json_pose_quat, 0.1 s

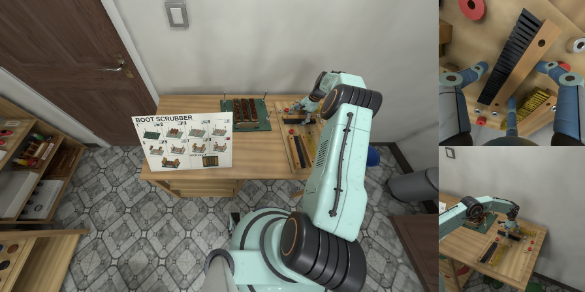R 612 -282 37, 0 0 -100, 100 1 0, 90, tips 0 -53 147, 46 27 147, -46 26 147. Base. Head 0 62. Camera 34 210 741, 47 0 -88, 0 -100 0
{"arm": {"position": [0.612, -0.282, 0.037], "rotation": [0.003, 0.703, 0.711, 0.000], "gripper": 0.090, "thumb": [0.000, -0.053, 0.147], "index": [0.046, 0.027, 0.147], "middle": [-0.046, 0.026, 0.147]}, "base": [0.000, 0.000, 0.000], "head": [0.001, 1.082]}

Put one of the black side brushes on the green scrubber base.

{"arm": {"position": [0.612, -0.282, 0.029], "rotation": [0.004, 0.703, 0.711, 0.000], "gripper": 0.091, "thumb": [0.000, -0.054, 0.146], "index": [0.047, 0.027, 0.147], "middle": [-0.046, 0.027, 0.147]}}
